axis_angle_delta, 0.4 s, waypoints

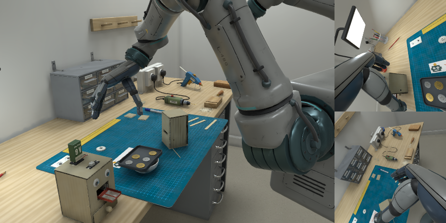R 503 -94 355, 41 76 -51, 57 -65 -50, 93, tips 15 -10 122, 21 103 119, 4 105 123, -13 105 119, -28 101 98. L 480 291 194, -32 16 -93, -50 -87 3, 93, tips 15 10 122, 21 -103 119, 4 -105 123, -13 -106 119, -28 -102 98. Camera -146 610 453, 74 -57 -35, -62 -79 -1

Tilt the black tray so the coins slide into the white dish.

right position: 0.0 0.0 0.0
left position: 1.3 -7.2 -0.2; rotation: -0.10 -0.09 -0.99 27.6
